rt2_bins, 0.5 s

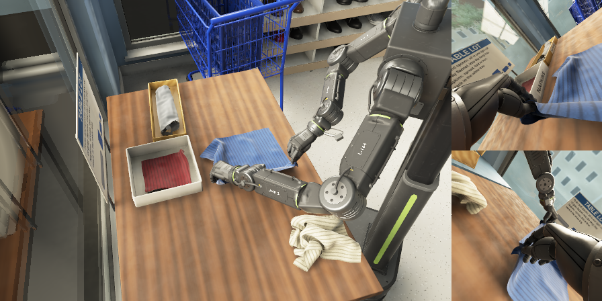R 305 183 895, 14 21 -97, 53 81 25, 0, tips 15 48 102, 17 58 105, 5 34 103, -11 41 102, -23 43 92. L 521 365 895, 34 -10 -93, -90 24 -36, 0, tips 14 -31 105, 22 -40 105, 3 -41 107, -11 -39 102, -23 -40 92. Base. Camera 124 1065 1906, 31 -60 -74, -90 -43 -3

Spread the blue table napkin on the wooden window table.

0 107 154 95 121 133 123 255 128 128 128 128 128 128 128 128 128 128 128 128 128 128 128 107 153 95 130 136 128 255 128 128 128 128 128 128 128 128 128 128 128 128 128 128 128 128 128 128
